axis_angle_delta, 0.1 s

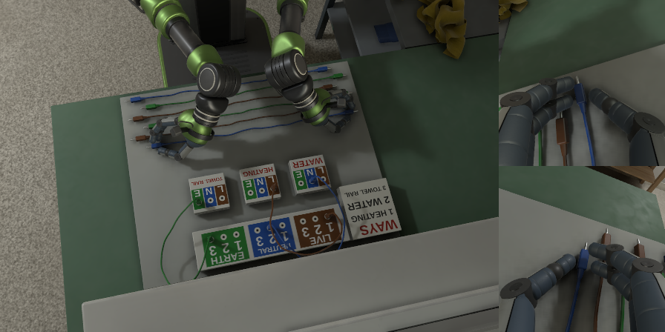R 534 -225 31, 0 -81 -59, -92 -23 32, 15, tips 0 -16 145, 12 16 146, -12 17 146. L 535 255 31, 0 81 -58, 92 -23 -32, 16, tips 0 17 145, 12 -17 147, -12 -17 146. Base. Camera 899 -114 992, -27 9 -96, 20 98 4

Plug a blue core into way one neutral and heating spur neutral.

right position: -0.1 -0.1 -0.3; rotation: 0.33 0.95 -0.01 0.5; gripper: 0.7; thumb: 0.0 0.4 0.1; index: 0.0 -0.4 0.0; middle: 0.0 -0.4 0.0
left position: -0.2 0.0 -0.4; rotation: -0.26 0.81 0.53 0.9; gripper: 0.9; thumb: 0.0 -0.2 0.1; index: 0.0 0.4 0.0; middle: 0.0 0.4 0.0
base: 0.0 0.0 0.0
